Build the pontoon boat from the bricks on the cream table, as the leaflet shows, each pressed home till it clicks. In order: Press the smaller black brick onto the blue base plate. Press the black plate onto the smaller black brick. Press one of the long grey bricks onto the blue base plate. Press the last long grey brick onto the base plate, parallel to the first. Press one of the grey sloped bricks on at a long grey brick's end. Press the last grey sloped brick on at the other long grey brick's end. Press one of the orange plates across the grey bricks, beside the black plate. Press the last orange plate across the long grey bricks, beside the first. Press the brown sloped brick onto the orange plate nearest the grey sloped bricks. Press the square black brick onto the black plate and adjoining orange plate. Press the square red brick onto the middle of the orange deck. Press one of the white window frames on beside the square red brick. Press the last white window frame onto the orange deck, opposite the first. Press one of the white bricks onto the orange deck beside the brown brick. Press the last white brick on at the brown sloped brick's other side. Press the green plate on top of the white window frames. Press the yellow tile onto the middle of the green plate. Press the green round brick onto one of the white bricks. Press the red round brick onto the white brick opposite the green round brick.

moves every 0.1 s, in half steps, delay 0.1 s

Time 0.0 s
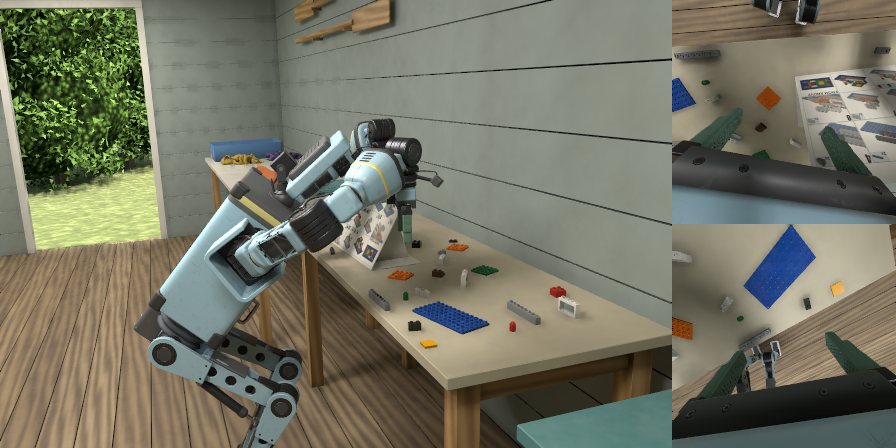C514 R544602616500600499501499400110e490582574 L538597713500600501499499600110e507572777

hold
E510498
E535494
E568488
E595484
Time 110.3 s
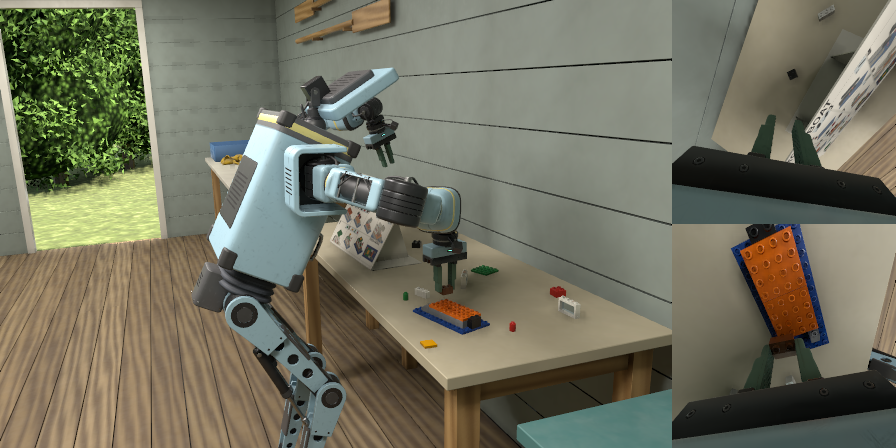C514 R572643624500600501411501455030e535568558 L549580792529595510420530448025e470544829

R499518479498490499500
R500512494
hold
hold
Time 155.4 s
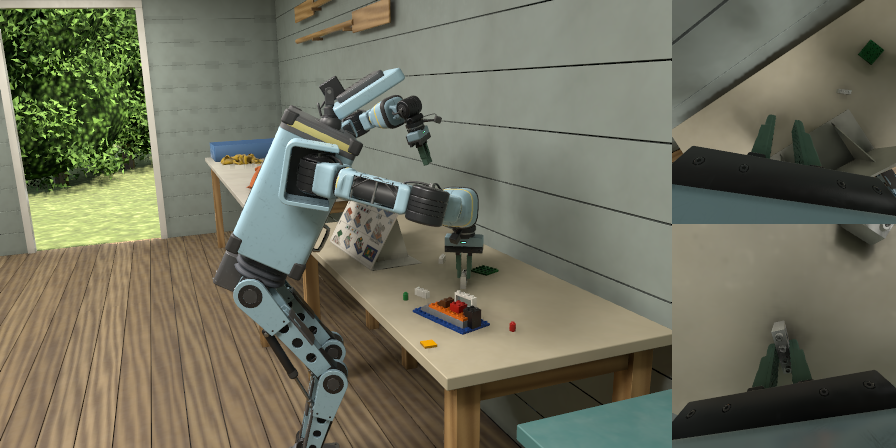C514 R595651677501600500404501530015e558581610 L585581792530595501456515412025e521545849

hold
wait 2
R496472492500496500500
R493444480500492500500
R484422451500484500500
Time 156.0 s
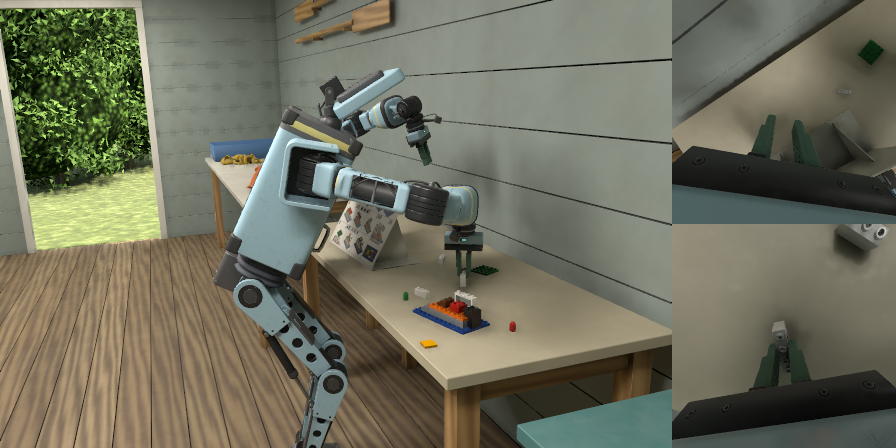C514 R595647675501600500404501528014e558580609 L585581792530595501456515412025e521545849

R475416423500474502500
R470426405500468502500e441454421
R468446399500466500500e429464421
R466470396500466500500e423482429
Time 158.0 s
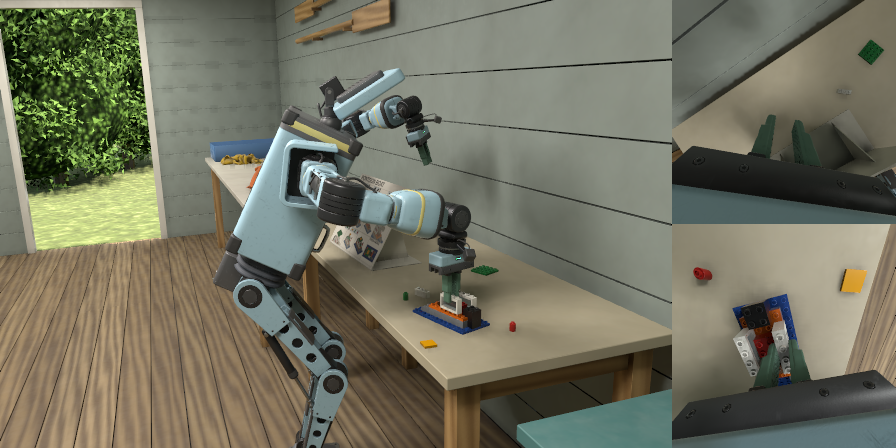C514 R572641603500600500415500447014e505568570 L585581792530595501456515412025e521546849

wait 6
R502502502500498500500
R506504504500496500500
R506506504
R502508500
R500512498
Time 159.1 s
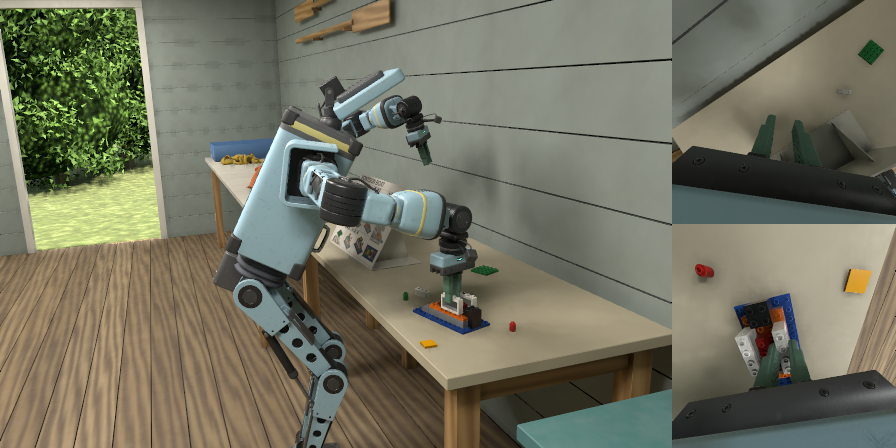C514 R573642604500600500416500445014e506569570 L585581792530595501456515412025e521546849

R500518498
R500524500
R498530498
R498532498
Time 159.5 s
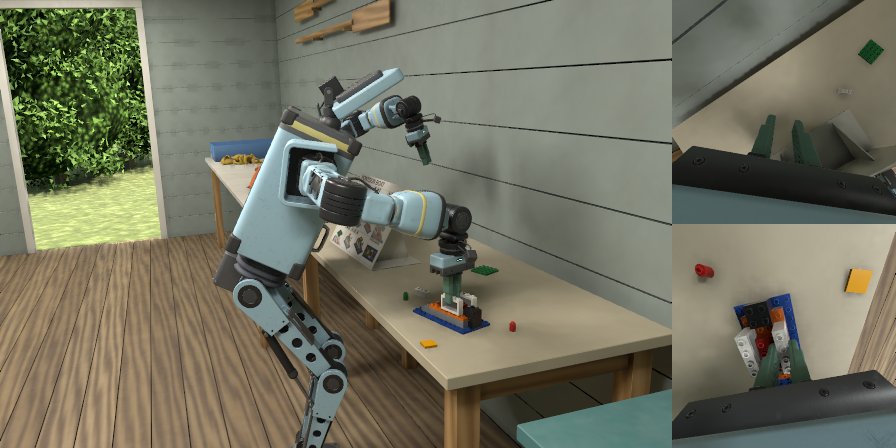C514 R573643604500600500416500446014e506569570 L585581792530595501456515412025e521546849

hold
hold
R498514500
R500500500
R500498500
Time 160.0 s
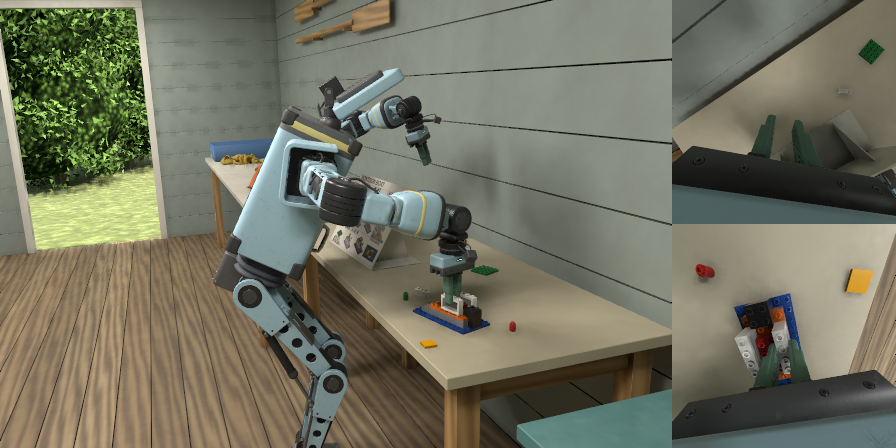C514 R573643604500600500416500445014e506569570 L585581792530595501456515412025e521546849

hold
R500500500
R502504498
R502512498
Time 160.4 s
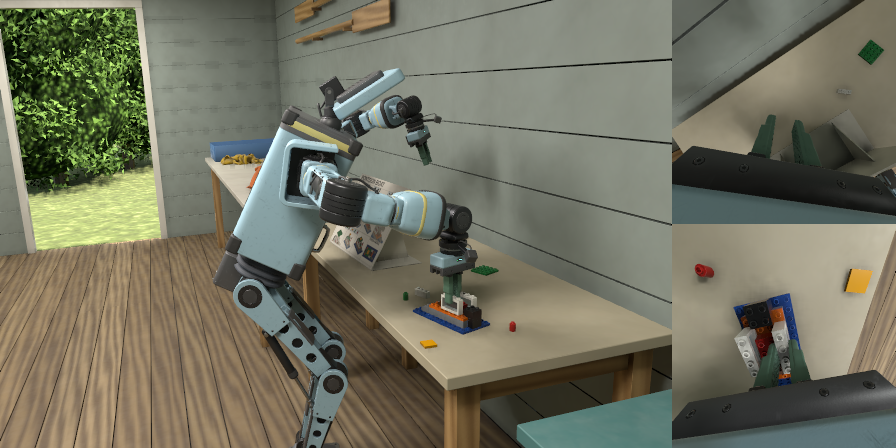C514 R573643604500600500416500446014e506569570 L585580792530595501456515412025e521546849

R500518500
R498526500
R498528500
R498530500
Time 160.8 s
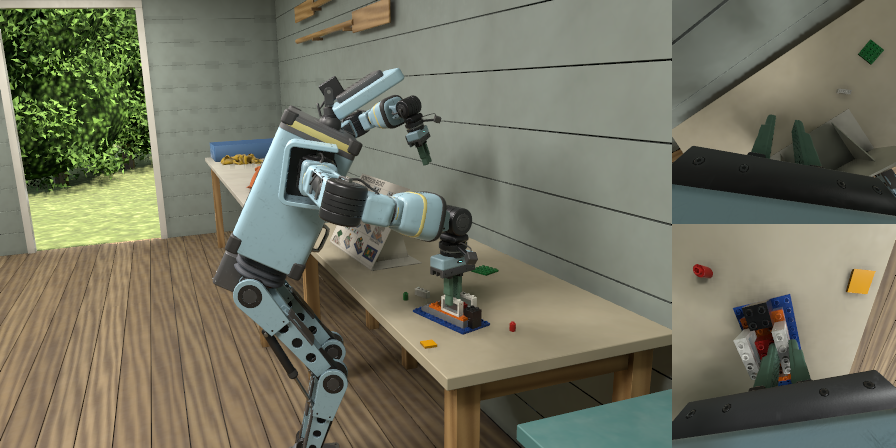C514 R573644604500600500416500446014e506569571 L585580792530595501456515412025e521545849

hold
hold
R500516500500500500500
R500504500500500500510
R500502500
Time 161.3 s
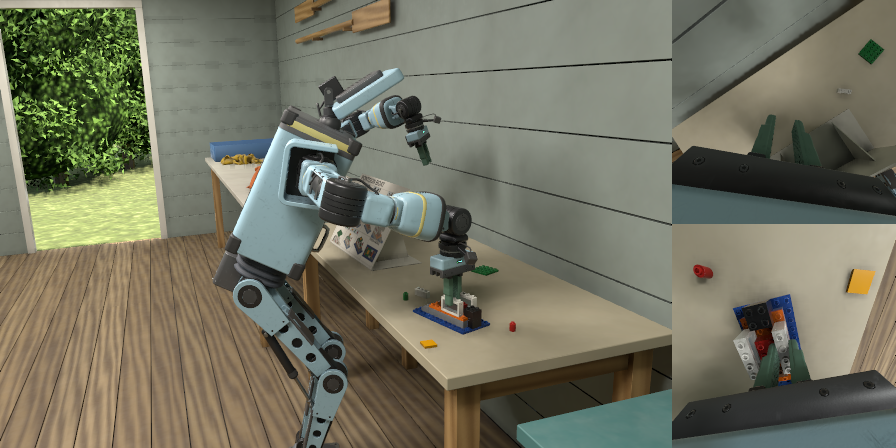C514 R573644604501600500416500446014e506569570 L585581792530595501456515412025e521546849

hold
hold
R500494500
R500476500
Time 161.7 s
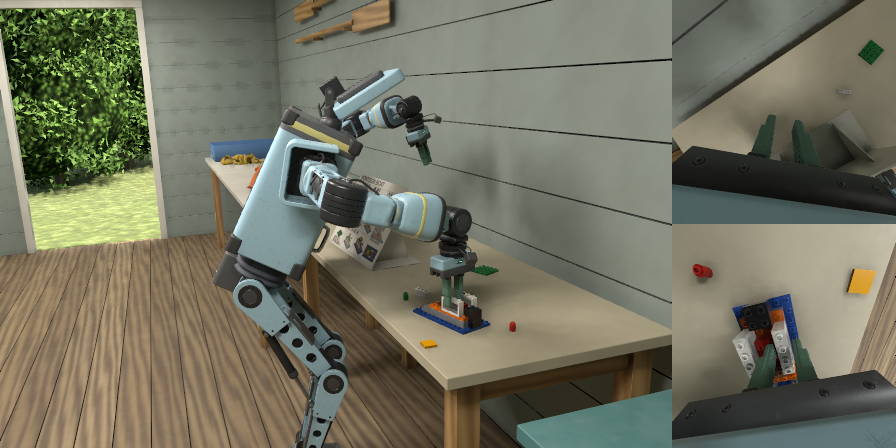C514 R573644604500600500416500446024e506569570 L585580792530595501456515412025e521546849

R500456502
R498460504
R498474510500500500509
R493490532500498500500
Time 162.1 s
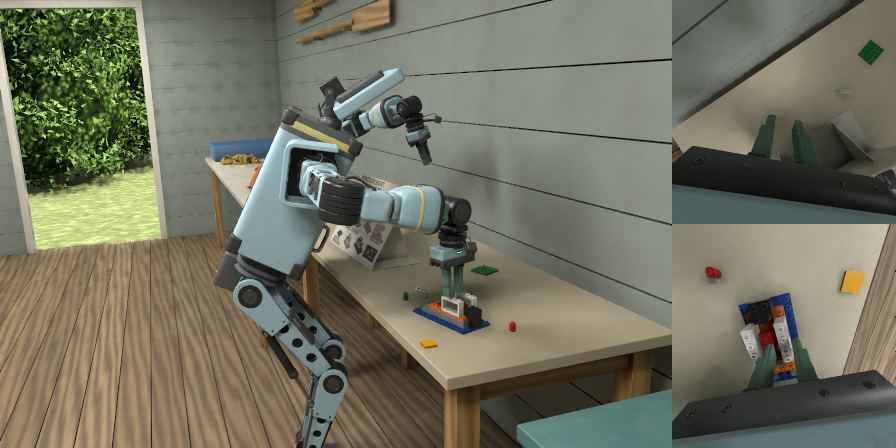C514 R573637604501600500416501446024e504568570 L585580792530595501456515412025e521546849

R485498561
R478500585500496500500e532498507
R474500601
R471500607500496502500
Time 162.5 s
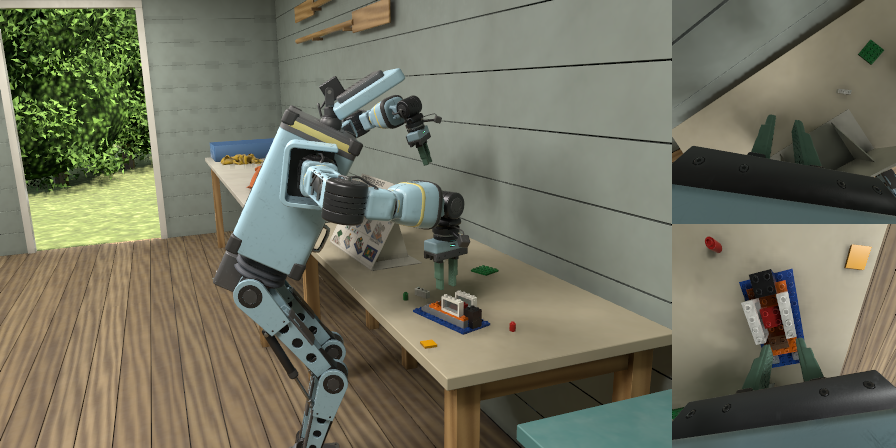C514 R570636616501600500417501444033e508568571 L585580792530595501456515412025e521545849

R469504609500496502500
R471508609502496500500
R471518607502496500500
R474542601e584524548
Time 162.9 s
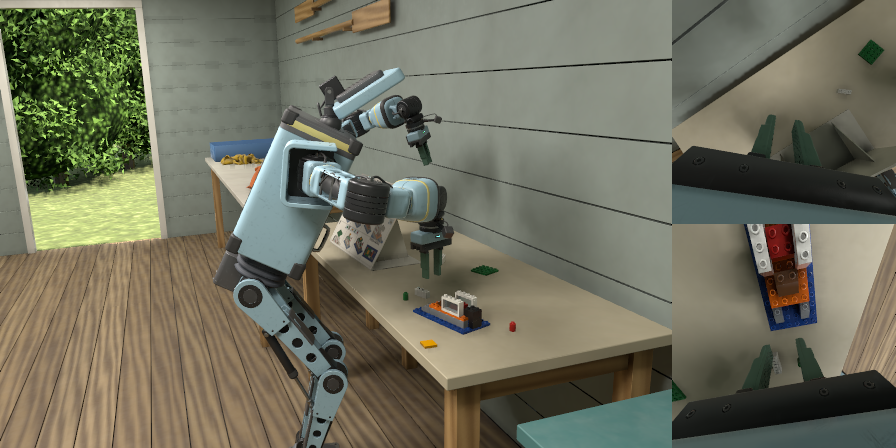C514 R564636639501600500419500442033e521570575 L585581792530595501456515412025e521545849

R476562593500498502500
R483554565
R490534538500498500500
R495514514
